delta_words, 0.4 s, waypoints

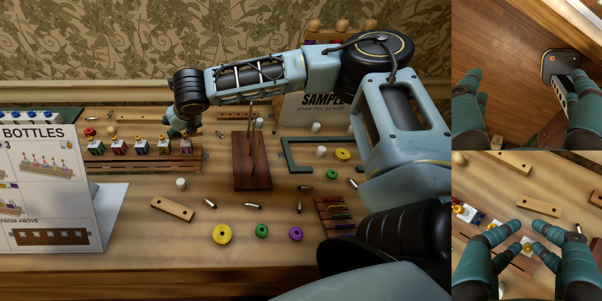R -129 397 457, -29 82 49, 86 0 51, 13, tips 19 -15 131, 19 14 131, -19 14 131, -19 -15 131. L -487 278 -45, 0 100 0, 86 0 51, 112, tips 19 66 131, 19 -66 131, -19 -66 131, -19 66 131. Base. Head -30 48. Camera 519, 0 74 67, 100 0 0

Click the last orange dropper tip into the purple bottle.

R right 1 up 1 near 1 open 1t500500500i500501500m500500499r500499499 L right 0 B500500500
